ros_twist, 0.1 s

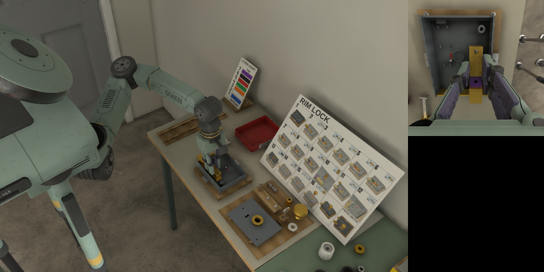R 583 -160 69, -1 -12 -99, -99 11 0, 21. Base. Camera 21 -814 1106, 43 55 -72, 77 -63 -1

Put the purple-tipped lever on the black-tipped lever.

twist: {linear: {x: -0.001, y: 0.001, z: -0.019}, angular: {x: 0.00, y: 0.00, z: 0.00}}
gripper: {position: 0.012}
cmd_vel: {linear: {x: 0.000, y: 0.000}, angular: {z: 0.00}}
